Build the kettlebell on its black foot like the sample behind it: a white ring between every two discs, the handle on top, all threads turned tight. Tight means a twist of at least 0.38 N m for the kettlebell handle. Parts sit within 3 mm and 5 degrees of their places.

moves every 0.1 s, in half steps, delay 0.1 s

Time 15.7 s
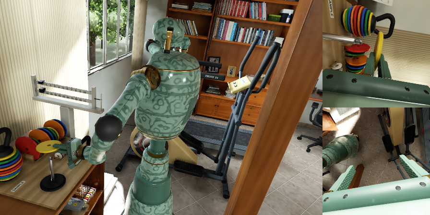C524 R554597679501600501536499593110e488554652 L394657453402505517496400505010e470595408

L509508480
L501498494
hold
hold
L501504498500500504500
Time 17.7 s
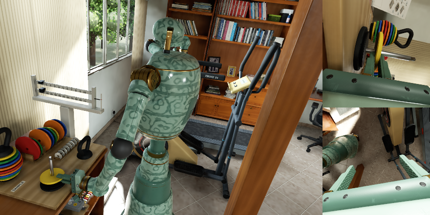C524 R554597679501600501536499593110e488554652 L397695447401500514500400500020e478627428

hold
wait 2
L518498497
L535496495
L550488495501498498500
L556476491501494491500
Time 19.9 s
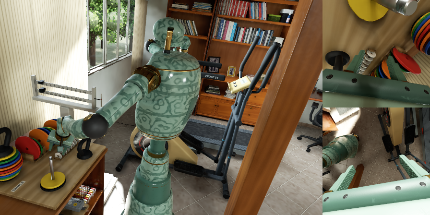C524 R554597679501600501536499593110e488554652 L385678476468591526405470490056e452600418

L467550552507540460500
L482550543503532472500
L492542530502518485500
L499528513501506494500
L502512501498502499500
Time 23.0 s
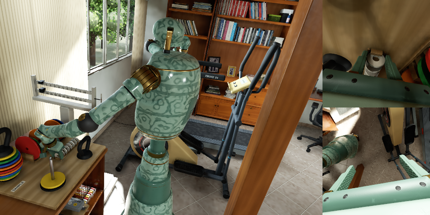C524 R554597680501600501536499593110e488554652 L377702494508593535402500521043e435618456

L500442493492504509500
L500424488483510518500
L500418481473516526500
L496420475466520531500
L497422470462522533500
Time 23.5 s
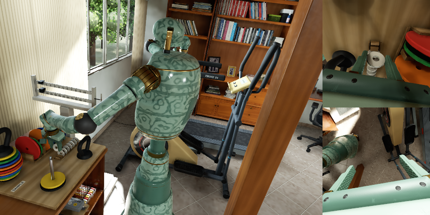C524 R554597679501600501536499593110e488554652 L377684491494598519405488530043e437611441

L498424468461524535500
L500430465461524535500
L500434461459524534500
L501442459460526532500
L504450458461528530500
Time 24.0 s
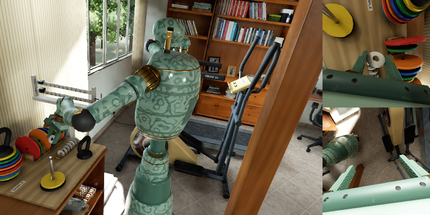C524 R554597680501600501536499593110e488554652 L377663480459590485424475560043e439600429

L508460456461528530500
L509468454460528532500
L512478452462530533500
L514486448463532531500
L518496446463532531500
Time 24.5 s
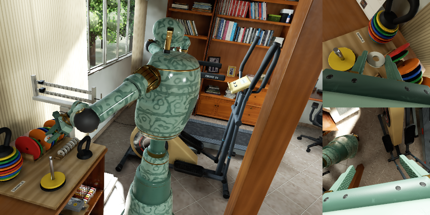C524 R554597680501600500536499593110e488554652 L379655468431567473449481584043e445596421

L522504443465532532500
L529512438468532530500
L536520435472528528500
L532520447483518518500
L521516464493508508500
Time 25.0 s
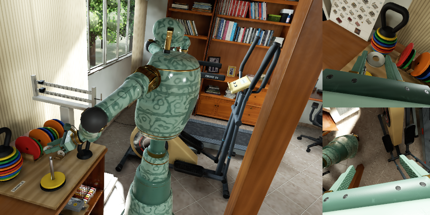C524 R554597679501600501536499593110e488554652 L387659452410538479477498597043e454590412

L508508482496502502500
L503502495
L500500500500500500500
hold
hold
L502504501
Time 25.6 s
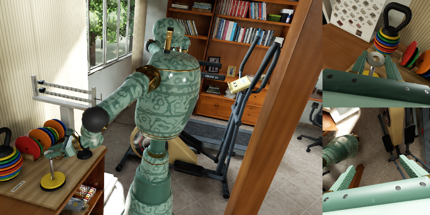C524 R554597679501600501536499593110e488554652 L389660448409536481479500598043e456589411

L503508499
L504510500
L504512500
L503518499
L501524498
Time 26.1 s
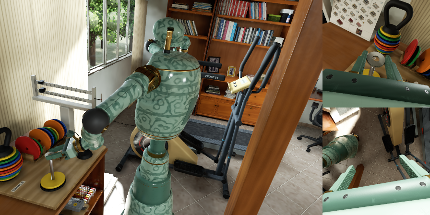C524 R554597679501600501536499593110e488554652 L389663448409535481479500598043e456590412

L500530500
L500538500
L502556501
L502574501e493550528
L498588499
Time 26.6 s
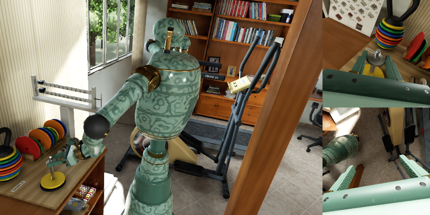C524 R554597680501600500536499593110e488554652 L389675448409535480479500598043e456598415

L500588500
L500576500
L500554500
L502530501
L500514500501500498510
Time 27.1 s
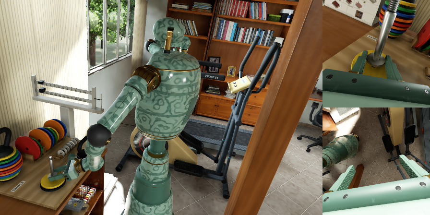C524 R554597679501600500536499593110e488554652 L389695448408535480479500598043e455613424

L500506500500502500508
hold
hold
hold
hold
L511488502
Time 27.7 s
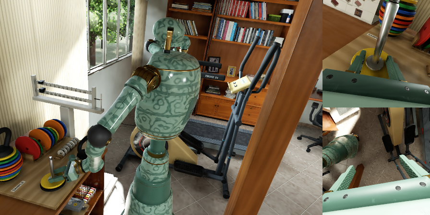C524 R554597679501600501536499593110e488554652 L389696448408535481480500598051e456614425

L522472506499498497500
L532448517500496488500
L534428529501496482500
L517412545503498476500
L495406560503500472500
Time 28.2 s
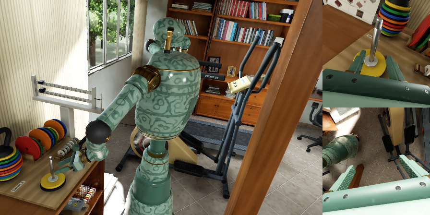C524 R554597679501600501536499593110e488554652 L396680455414547480478502597051e456602417

L467414571503506472500
L445426577504512474500
L426442577504516477500
L416458576504520477466e454488526
L405476574504526477500
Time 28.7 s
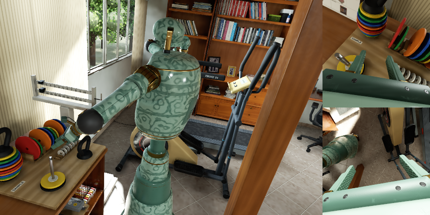C524 R554597679501600501536499593110e488554652 L383663473425566489488503599051e449595418

L401494569503532476500
L405518562503534476500
L416536552503534479500
L442540531502524485500
L468534511501512494500
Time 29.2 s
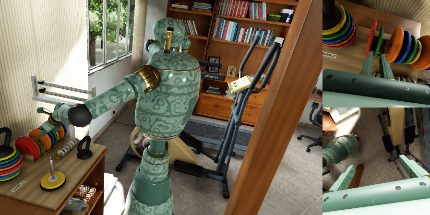C524 R554597680501600500536499593110e488554652 L359666491441580511518500598017e435597431

L487520502
hold
hold
hold
hold
hold
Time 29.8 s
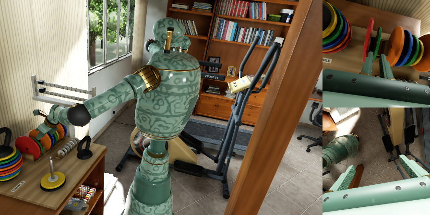C524 R554597680501600501536499593110e488554652 L356670492442581513521499598017e433599435

L499506502
L492514505500498500500
L485522505
L479530504
L474538505
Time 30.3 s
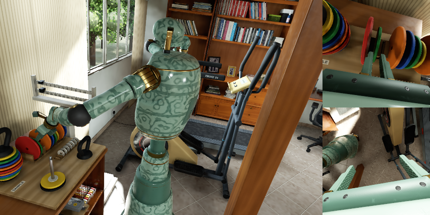C524 R554597680501600501536499593110e488554652 L353674492442581512520499598017e432600437

L469544505
L471538506
L478530506
L487518502
L496508500
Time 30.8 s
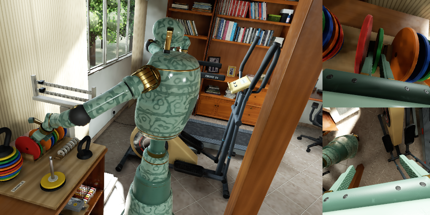C524 R554597680501600500536499593110e488554652 L346684494442581512520499598017e429606447

hold
L500500500
L500500500500500500483
hold
L500498500
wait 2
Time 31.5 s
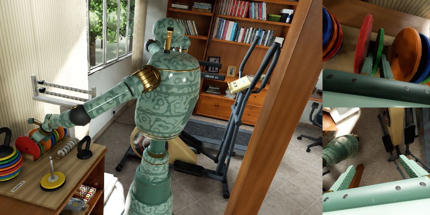C524 R554597680501600501536499593110e488554652 L346684494442581512520499598012e429606449

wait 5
L500496500
hold
hold
L500480500
L503462499
L508436498
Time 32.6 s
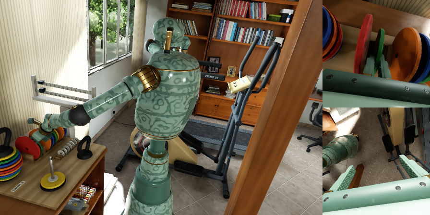C524 R554597679501600501536499593110e488554652 L346684494443581512520499598010e429606448

L518412497503498502500
L531396495511492504500
L541394494521484508500
L545412491533474510500
L545434491541468513500
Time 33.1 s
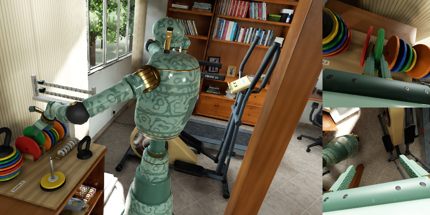C524 R554597679501600501536499593110e488554652 L352662493441580514514492599010e432596434

L546454490544466512500
L545462487544466512500
L549470485544468512500
L552478479546468513500
L553486473547470514500
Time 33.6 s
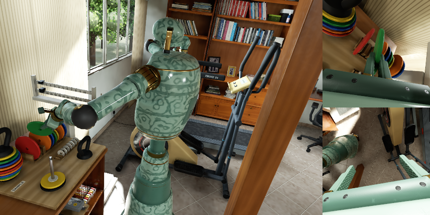C524 R554597679501600501536499593110e488554652 L365650489428565523486454588010e444592420

L553490469546472516500
L555496463545472518500
L556502456544474519500
L556508449545476522500
L554512437546478525500
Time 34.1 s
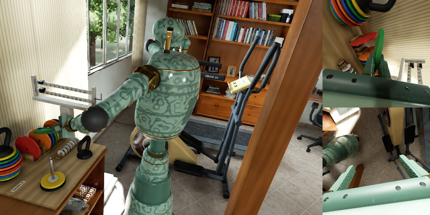C524 R554597679501600501536499593110e488554652 L379650479413542525476419553010e456588411

L552518424545478526500
L550524416543478530500
L546528411540480531500
L540530412535482528500
L528524433521486519500
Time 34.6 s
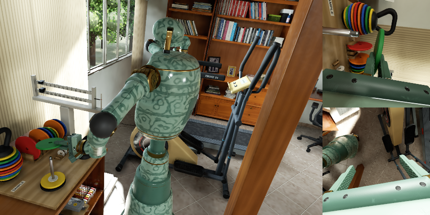C524 R554597679501600501536499593110e488554652 L394657455401508516494400508010e467595409

L518516457510492511500
L508506479
hold
hold
L500500500
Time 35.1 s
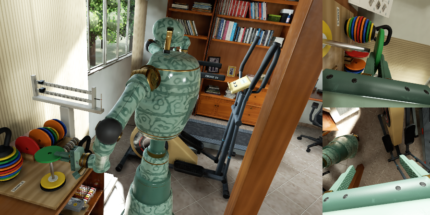C524 R554597679501600501536499593110e488554652 L398661447401501511499400500010e469597409

L503508499
L503514499500500504500
L502520501
L502526501e502528513
L502532501
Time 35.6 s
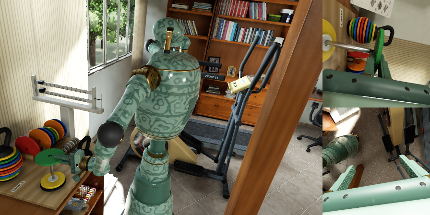C524 R554597679501600501536499593110e488554652 L398667447401501511499400500010e470603411

L500546500
L502564501
L503576499
L500576500
L502562501
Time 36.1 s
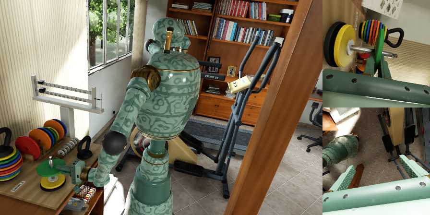C524 R554597679501600501536499593110e488554652 L398683447401500511500400500010e472615418

L502542501
L502520501
L503508499502500501510
hold
L500496500
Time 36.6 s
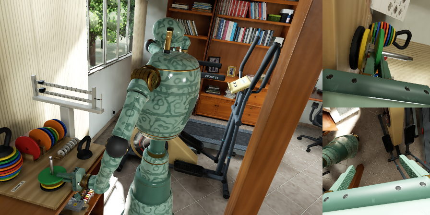C524 R554597679501600501536499593110e488554652 L398693447401501511499400500021e473624426

hold
hold
hold
L517496499
L534494497
L549492496500498500500
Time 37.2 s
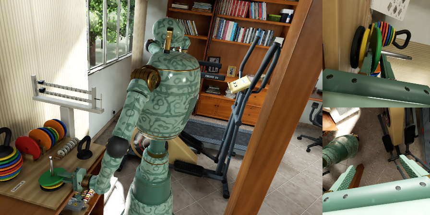C524 R554597679501600501536499593110e488554652 L400693447401501511499400500021e474624426

L556488496500496496500
L555476498502486480500
L549464503504478465500e499428443
L539460513508474456500
L531460523512474452500
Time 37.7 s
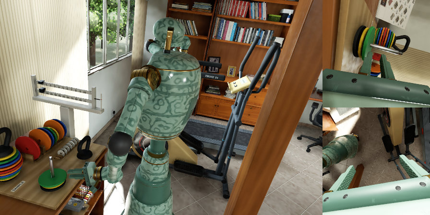C524 R554597679501600501536499593110e488554652 L413686447402520498480402496020e478614416

L519462539517478447500
L503468553520486447500
L481480568523496446500
L458494580524504447536
L437510586523512449500
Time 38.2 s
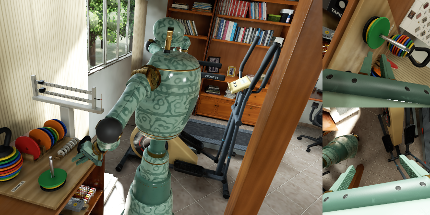C524 R554597679501600501536499593110e488554652 L414678461425566495437426477021e469597409

L425520588522522450500
L417530586521530452500
L412536583519534453500
L414538575517536456500
L419536566514538457500
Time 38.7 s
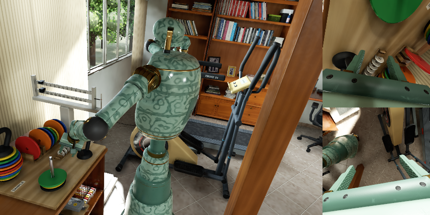C524 R554597679501600501536499593110e488554652 L393686484464591523407466488056e454602418

L434534556510540459500
L451528548508540463500
L469522533505530473500
L482516519503520483500
L491510507
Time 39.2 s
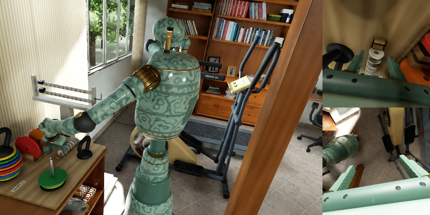C524 R554597680501600500536499593110e488554652 L378694497504593535402498519056e435612445

L497502501498502499500
hold
hold
hold
hold
L503500499
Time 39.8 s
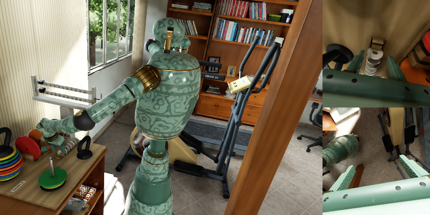C524 R554597680501600501536499593110e488554652 L378695498507593535402499521056e433613450

L503502499
hold
hold
hold
L502508504
L503520506
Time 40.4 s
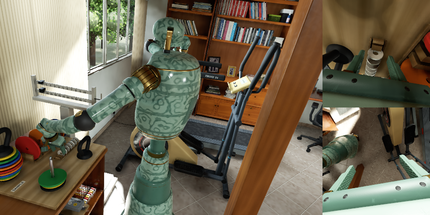C524 R554597680501600501536499593110e488554652 L378695498507594535402499521056e433613450

L503528511
L503528511
L502520508
L501510503
hold
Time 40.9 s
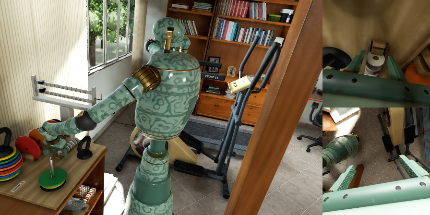C524 R554597680501600500536499593110e488554652 L378702500507593535402500521056e433616455

L500500500
L500500500500500500460
L500500500500500500460
L500498500500500500460
L500498500500500500490
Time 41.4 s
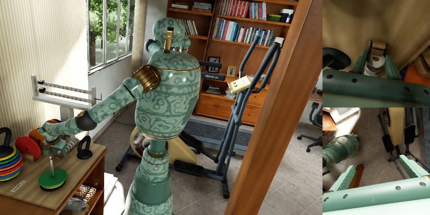C524 R554597680501600501536499593110e488554652 L378702500507593535402500521043e433616456

L501500498500500500490
L501500498500500500490
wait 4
L500484500
L500466500
L501442494493508508500
